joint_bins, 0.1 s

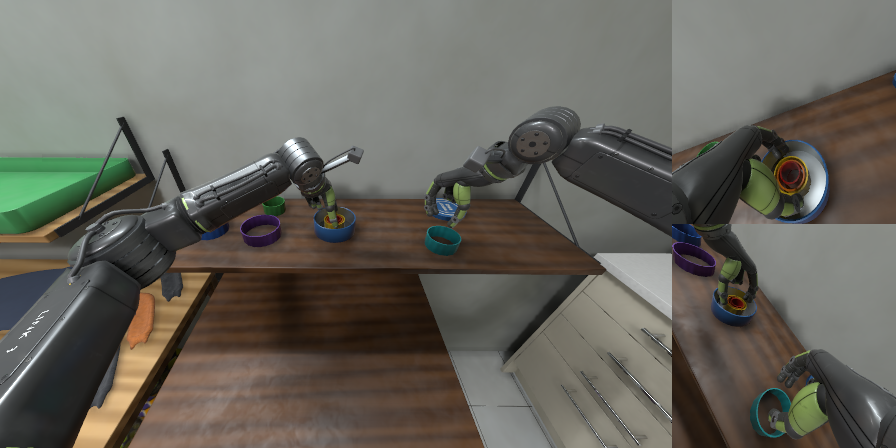R joints 108 56 -87 95 92 -71 17, 539 -242 1168, -1 0 -100, 91 42 -1, 38, tips 15 20 124, 24 73 125, 6 73 125, -10 41 66, -21 39 60. L joints 91 18 -74 79 59 -79 72, 616 7 1120, 2 -28 -96, -99 -12 2, 59, tips 15 -9 125, 24 -84 126, 7 -83 125, -10 -40 65, -22 -39 59. Torso joints 460. Base. Head 0 35. Camera 113 -2 1446, 82 0 -58, 0 -100 0

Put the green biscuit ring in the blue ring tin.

128 128 128 128 128 128 128 101 128 128 128 128 128 128 128 128 128 128 128 128 128 128 128 130 127 129 126 130 126 126 158 128 128 128 128 128 128 128 128 128 128 128 128 128 128 128 128 128 128 128 128 128
